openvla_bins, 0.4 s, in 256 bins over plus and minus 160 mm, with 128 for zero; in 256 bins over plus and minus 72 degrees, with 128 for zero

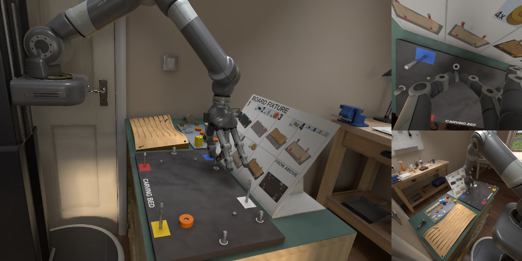R 72 82 821, -7 96 27, 55 26 -79, 9, tips 0 -18 176, 30 114 166, 0 15 179, -30 106 171. Base. Camera 407, 9 -94 -32

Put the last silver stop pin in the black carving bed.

128 131 128 128 128 128 0 128 128 128 128 128 128 128 128 128 128 128 128 128 128 128
